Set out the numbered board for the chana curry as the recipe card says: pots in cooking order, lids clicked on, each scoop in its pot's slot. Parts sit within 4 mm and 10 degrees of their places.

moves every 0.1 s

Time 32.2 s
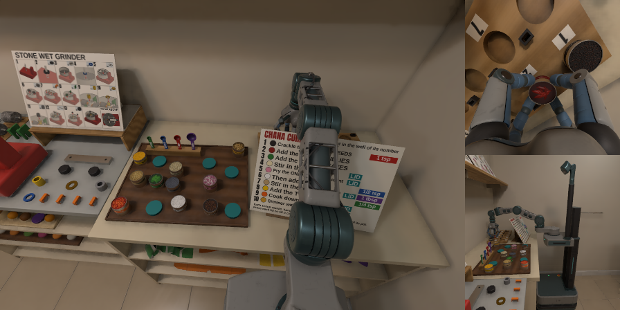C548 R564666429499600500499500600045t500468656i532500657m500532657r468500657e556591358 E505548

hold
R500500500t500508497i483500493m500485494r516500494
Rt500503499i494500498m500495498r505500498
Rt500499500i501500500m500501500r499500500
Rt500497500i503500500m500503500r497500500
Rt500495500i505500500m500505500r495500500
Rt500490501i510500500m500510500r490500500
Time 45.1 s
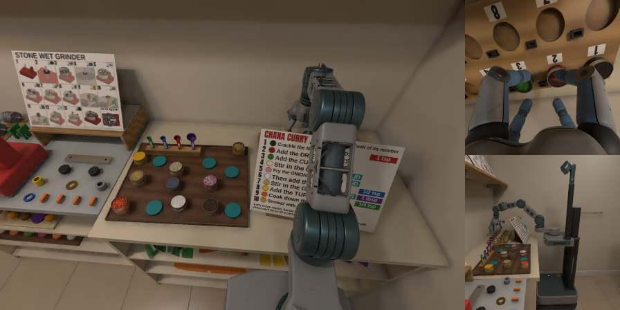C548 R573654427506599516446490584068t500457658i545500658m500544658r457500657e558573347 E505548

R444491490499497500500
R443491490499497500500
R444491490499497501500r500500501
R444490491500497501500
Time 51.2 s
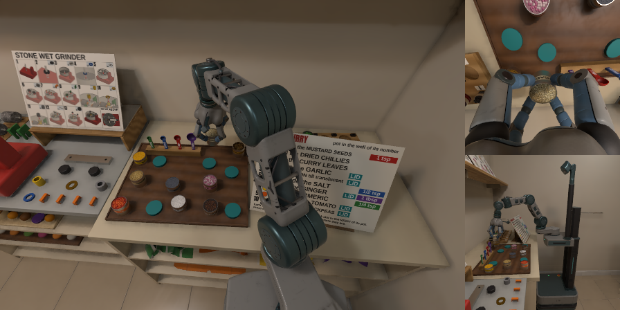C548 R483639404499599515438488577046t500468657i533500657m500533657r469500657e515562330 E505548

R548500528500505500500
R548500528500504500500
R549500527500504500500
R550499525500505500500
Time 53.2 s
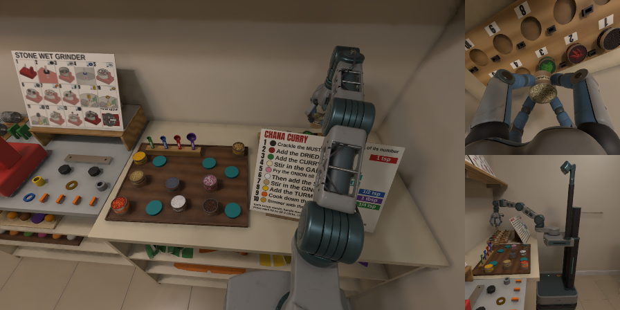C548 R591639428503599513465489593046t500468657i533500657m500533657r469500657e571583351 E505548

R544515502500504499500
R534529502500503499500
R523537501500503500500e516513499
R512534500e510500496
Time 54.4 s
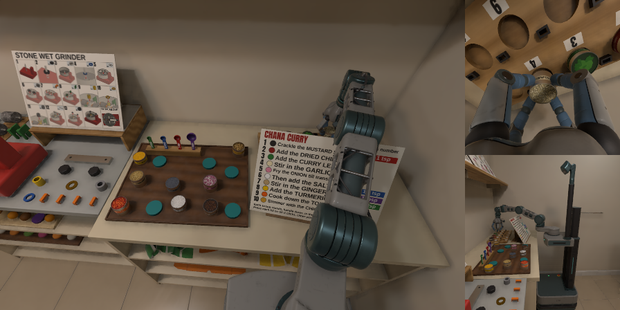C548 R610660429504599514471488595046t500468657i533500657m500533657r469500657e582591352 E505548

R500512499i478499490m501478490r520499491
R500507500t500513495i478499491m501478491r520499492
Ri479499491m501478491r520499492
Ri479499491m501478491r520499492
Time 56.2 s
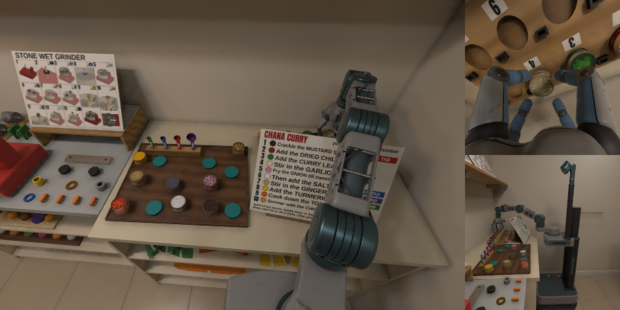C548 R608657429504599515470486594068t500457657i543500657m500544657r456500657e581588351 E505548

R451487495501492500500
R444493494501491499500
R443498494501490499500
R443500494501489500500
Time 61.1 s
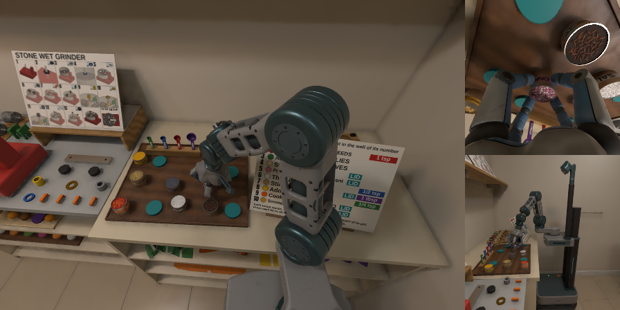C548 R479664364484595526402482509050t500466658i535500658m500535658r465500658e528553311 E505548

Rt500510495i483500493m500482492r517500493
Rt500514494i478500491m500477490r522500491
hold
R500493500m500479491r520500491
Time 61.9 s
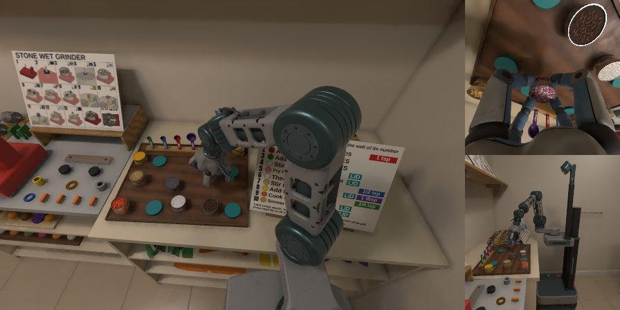C548 R479655369485595526402481511046t500468656i534500657m500533657r468500657e531552309 E505548

R501484551499507500500
R502489555499508500500
R503490556500507500500
R508491554501507500500
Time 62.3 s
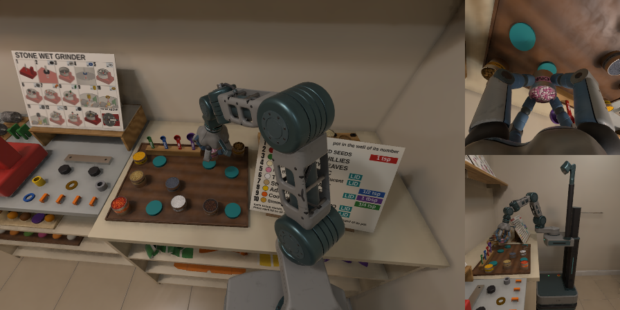C548 R481649393488596526404482522046t500468656i534500657m500533657r468500657e526556320 E505548

R516491552501508500500
R527492546501509501500
R538494539501508501500
R547496529500508500500
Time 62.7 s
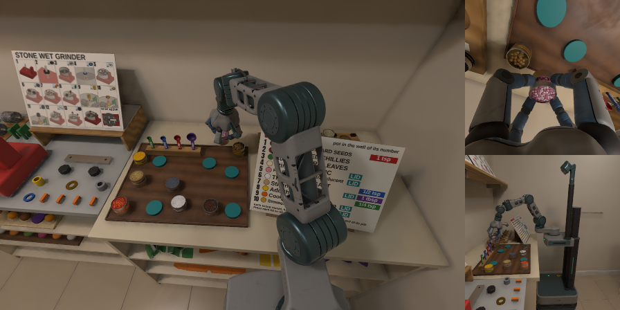C548 R493646412491596527407482533046t500468656i534500657m500533657r468500657e527561331 E505548

R551497521500509500500
R553498513500509500500
R555498508501509500500
R556499506500509500500
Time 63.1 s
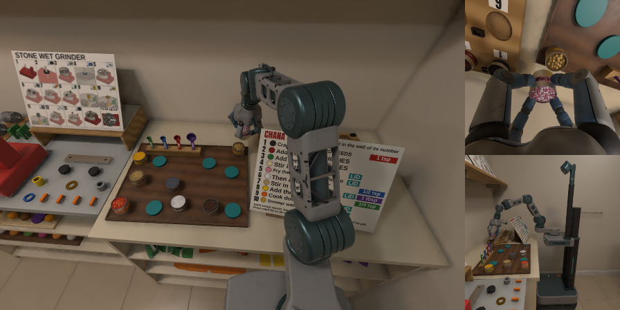C548 R512646417494596528412482543046t500468656i534500657m500533657r468500657e537561333 E505548

R556500505500509500500
R556500505499509500500
R556500505499509499500
R556499506499509499500
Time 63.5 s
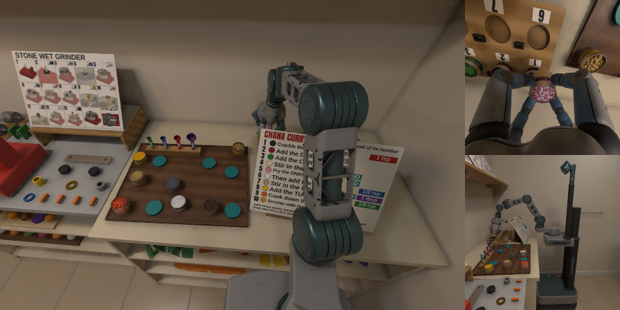C548 R539646419498596528419483556046t500468656i533500657m500533657r468500657e547561333 E505548

R556500505500509500500
R556500505500510500500
R556500505500510500500
R555500506500509500500
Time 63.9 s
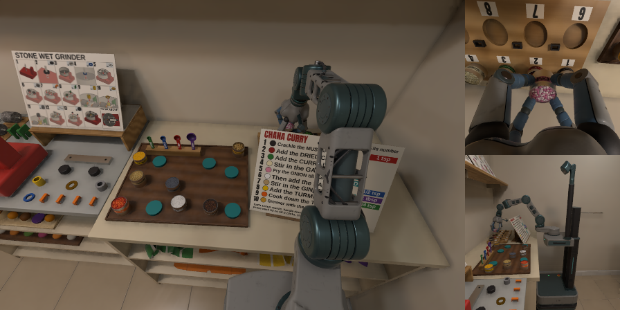C548 R559646421502596527426483565046t500468656i533500657m500533657r468500657e556562334 E505548

R556499506500509500500
R557499506500509499500
R556500506500508499500
R556500505500508500500
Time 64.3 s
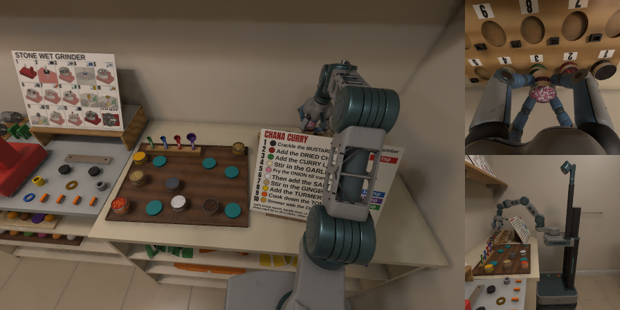C548 R585646424506596526436483575046t500468656i533500657m500533657r468500657e566566338 E505548

R556500505500508500500
R556499505500508500500
R555500506500508500500
R556500506500508500500
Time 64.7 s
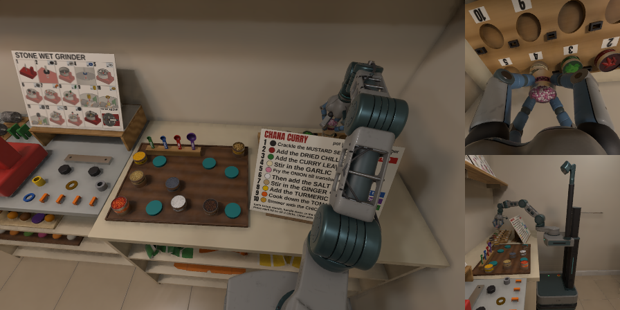C548 R609646427508597525445484582046t500468656i533500657m500533657r468500657e578573342 E505548

R556500506500508499500
R553506505500507499500
R546517505500507499500t500511496i479500490m501479490
R533525504500506500500m501479490
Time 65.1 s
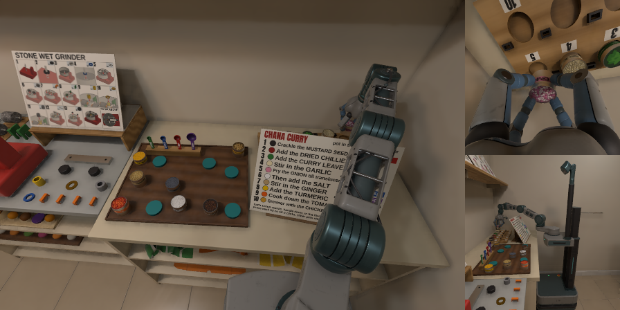C548 R629651428511597523454485587046t500468656i533500657m500533657r468500657e589590348 E505548

R516526503501504500500i479500491m501479491
R505518502501502499500m501479491
R500508501m501479491
Rm501479491
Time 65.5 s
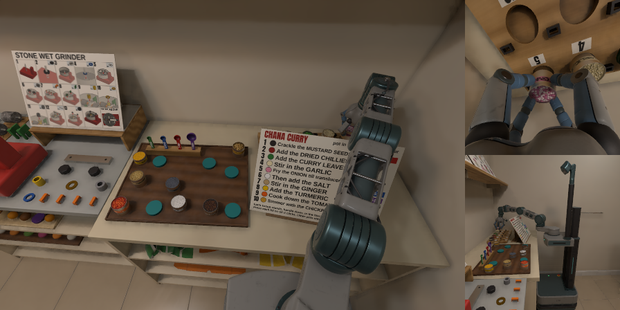C548 R632658429512597523456485588046t500468656i533500656m500533657r468500657e591596349 E505548

Rm501479491
Rm501479491
R500500500m501479491
R500506499500500501500m501479491
R500512499m501479491
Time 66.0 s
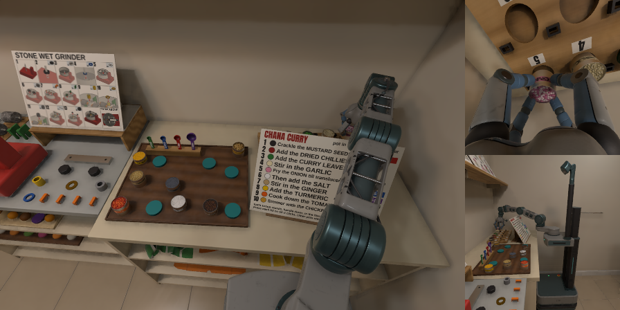C548 R632658429512597523456484588046t500468656i533500656m500533657r468500657e591595349 E505548

R500514499500500501500m501479491
R500512500m501479491
R500507499m501479491
Rm501479491
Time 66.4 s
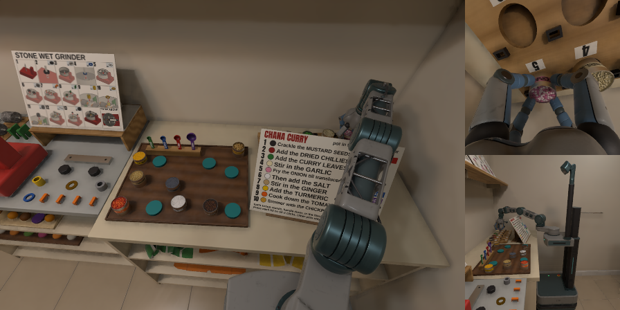C548 R632663428511597523456484588046t500468656i533500656m500533657r468500657e592596349 E505548

Rm501479491
Rm501479491
Rm501479491
R500500500t500506498i489500496m501489496r510500496
Rt500500499i501500500m500499500r501500500
Rt500498500i502500500m500502500r498500500
Rt500496500i504500500m500504500r496500500
Rt500492501i507500500m500508500r491500500
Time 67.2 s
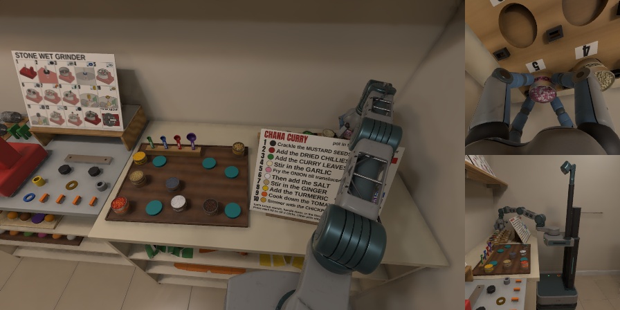C548 R632663428511597523456484588053t500464656i537500657m500536657r464500657e592596349 E505548

Rt500492501i508500500m500508500r491500500
Rt500494501i505500501
hold
R499493500
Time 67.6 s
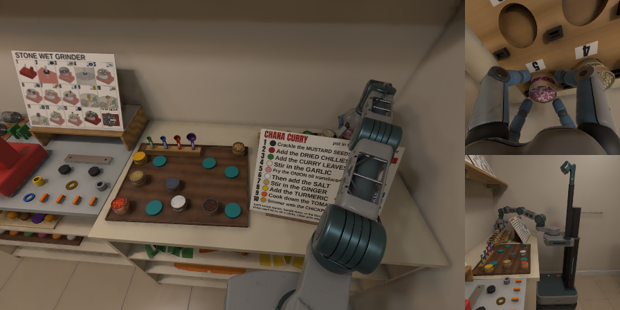C548 R632663428511597523456484588067t500457657i543500657m500543657r456500657e592596349 E505548

R498480500i501500500
R487472500500498500500r500500501
R468473500499496500500
R452478500498495500500
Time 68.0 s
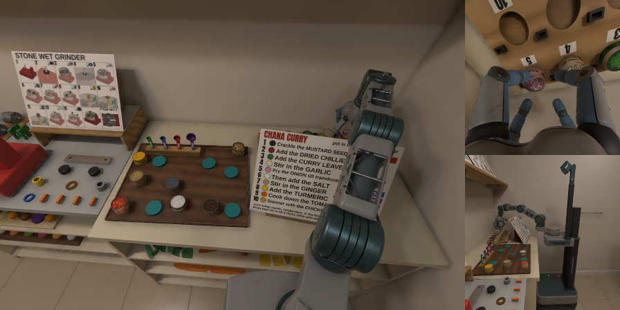C548 R623653429510597523453484587068t500457657i544500657m500544657r456500658e588589348 E505548

R445483499498494500500
R444487498498493500500
R444488498498494500500
R442488500498493500500
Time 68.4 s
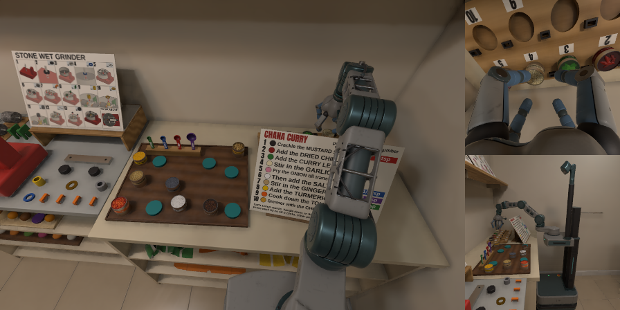C548 R600647428508597522445486582068t500457657i544500657m500544657r456500658e575576345 E505548

R442488499497493500500
R444488499497493500500
R444488499497493500500
R443489499498493500500
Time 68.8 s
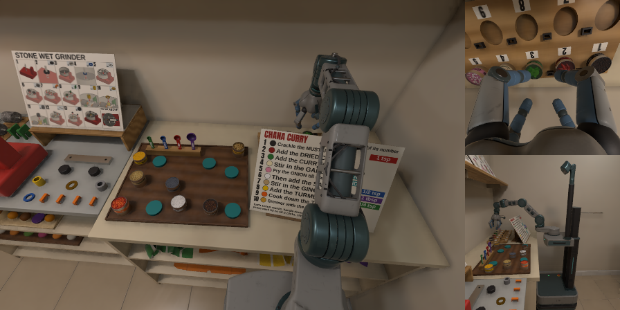C548 R576642427506598519437489577068t500457657i544500657m500544657r456500658e563571344 E505548

R443489499498492500500
R443489499498492500500
R443488500497492500500
R443488499497492500500
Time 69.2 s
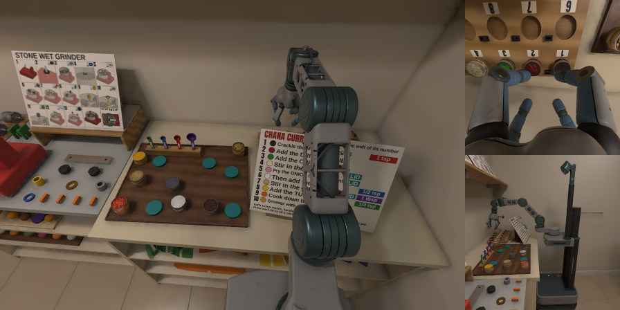C548 R552638427505598517429491570068t500457657i544500657m500544657r456500658e551569344 E505548

R444489496498492500500
R444490492498492500500
R445491487498492500500
R446492482498492500500
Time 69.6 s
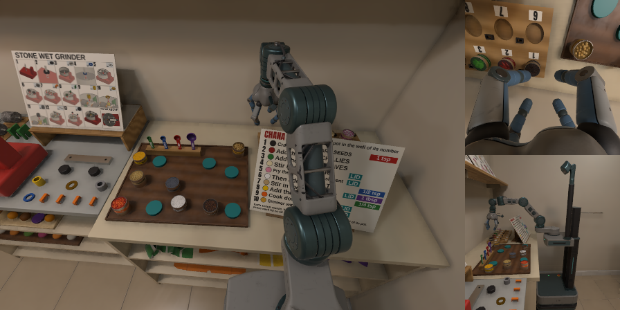C548 R529634423503599515421493561068t500457657i544500657m500544657r456500658e539568342 E505548

R448493476497492500500
R451495470497492500500
R454497465497492500500e488487479
R458498461498492500500e492486476
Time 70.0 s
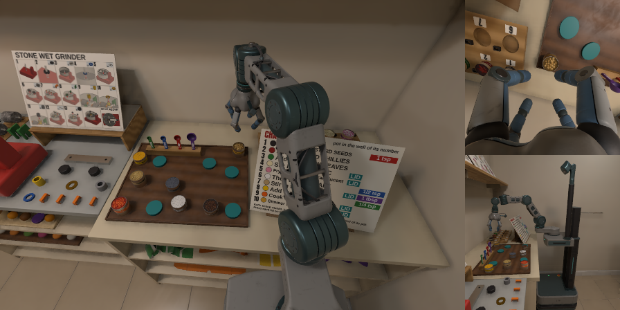C548 R509632410502599512415495552068t500457657i544500657m500544657r456500658e531563335 E505548

R462498458498492500500
R462499457497492500500
R462499456497492500500
R463500456497492500500
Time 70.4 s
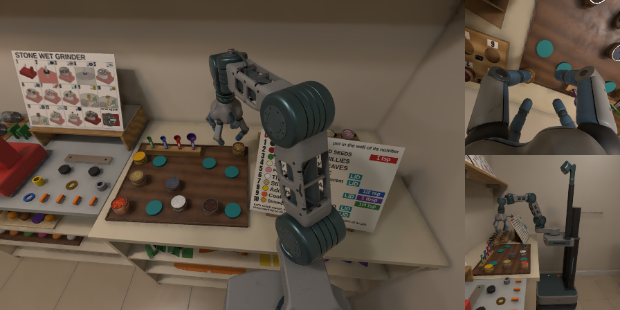C548 R493631392501600509409497542068t500457657i544500657m500544657r456500658e528558324 E505548

R463500456497492500500
R462500456497492500500
R462500456497492500500
R463499456497493500500
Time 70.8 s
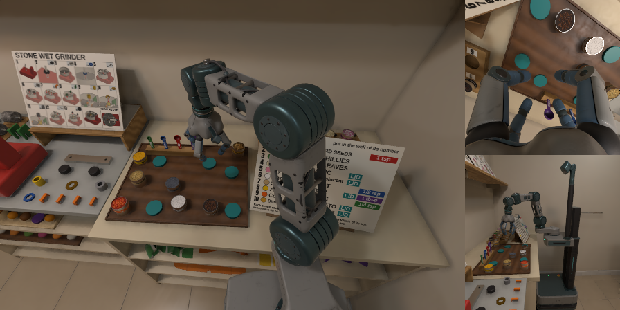C548 R478631373500600506405498531068t500457657i544500657m500544657r456500658e524555316 E505548

R463499456497493500500
R463500456497493500500
R462502456498493500500
R464508458498493500500
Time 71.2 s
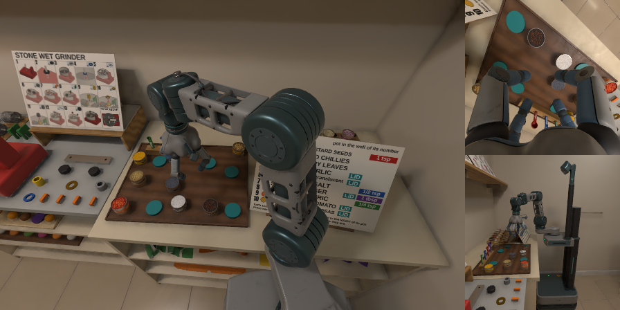C548 R464632357500600504403499523068t500457657i544500657m500544657r456500658e519553310 E505548

R467519461498493500500
R474532469497494501500
R483544480498494501500
R492545491498495501500
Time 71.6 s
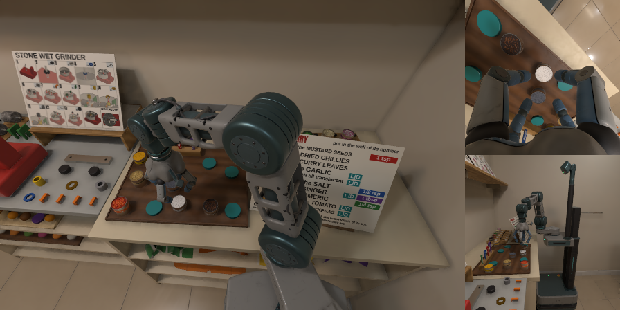C548 R453646343500600501401500513068t500457657i544500657m500544657r456500658e512555309 E505548

R498536497499496500500
R501523500499498500500
R501510501
R501502501500500501500
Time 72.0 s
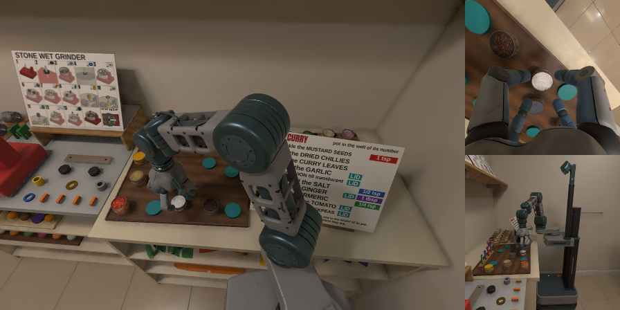C548 R453655343500600500401500510068t500457657i544500657m500544657r456500658e508557311 E505548

hold
hold
R500509501
R499518502
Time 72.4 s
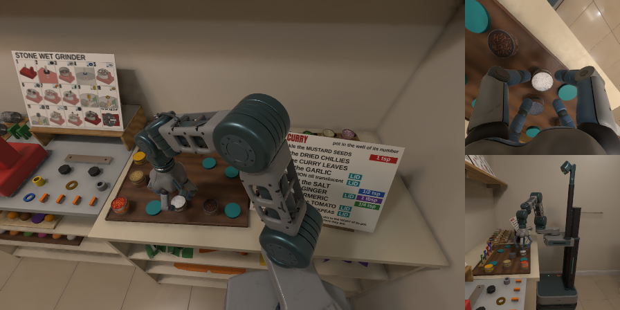C548 R453657343500600500401500510068t500457657i544500657m500544657r456500658e508557311 E505548

R499523501
R500523501
R500520500
R500515500
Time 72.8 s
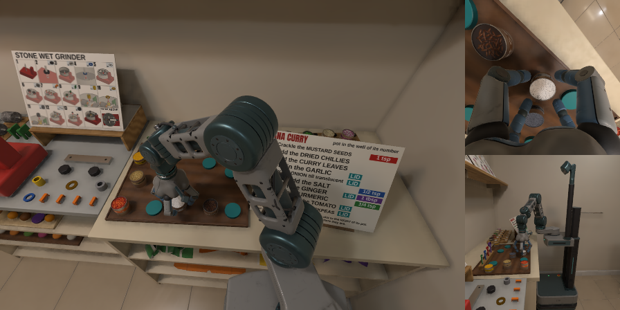C548 R452666344500600500401500510068t500457657i544500657m500544657r456500658e504559314 E505548

R500509500
hold
hold
hold
Rt500512500i488500500m500489500r513500499
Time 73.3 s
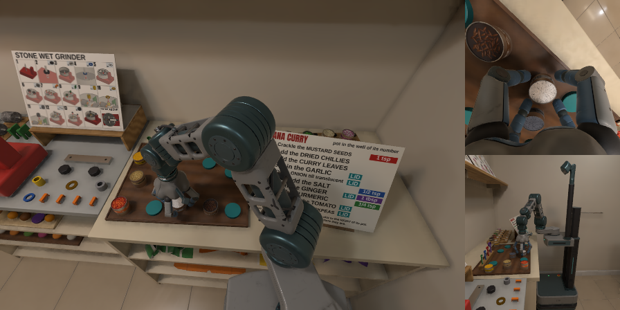C548 R452667344500600500401500510068t500457657i544500657m500544657r456500658e503560314 E505548

hold
Rt500512500i488500500m500489501r513500500
Rt500499500i495500500m500490500r505500500
Rt500503498i495500498m500496498r504500498
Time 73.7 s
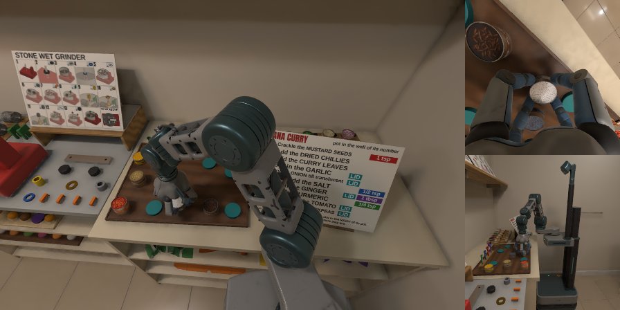C548 R452667344500600500401500510048t500467658i534500658m500535658r467500658e503560314 E505548

Rt500509496i486500494m500488494r513500494
Rt500516494i478500491m500481491r521500491
Rt500515494i478500490m500478491r523500490
R501493500
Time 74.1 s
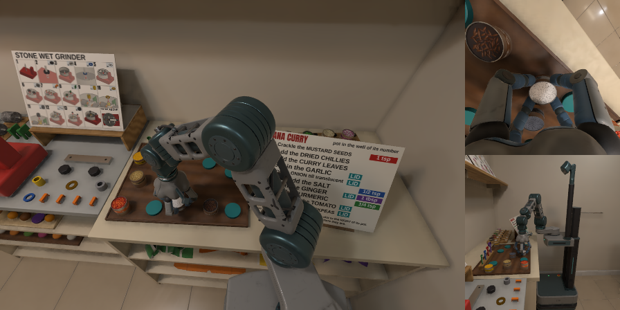C548 R452667344500600500401500510046t500469657i533500657m500533657r468500657e503560314 E505548

R501481500
R506473508t500514495
R516473522500501500500
R525479535500503500500
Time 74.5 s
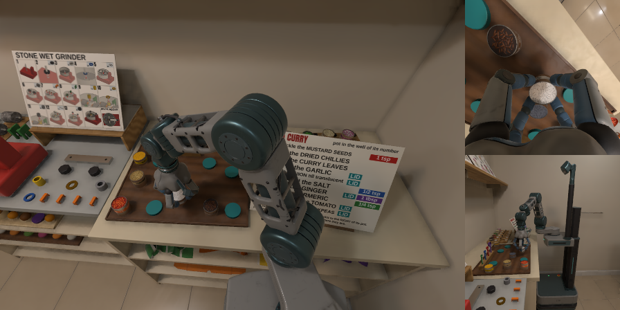C548 R455658348500600500401500511046t500469657i532500657m500533657r468500657e509558314 E505548

R531487543500503500500
R533493545500503500500
R534496546500503499500
R533495546500504500500
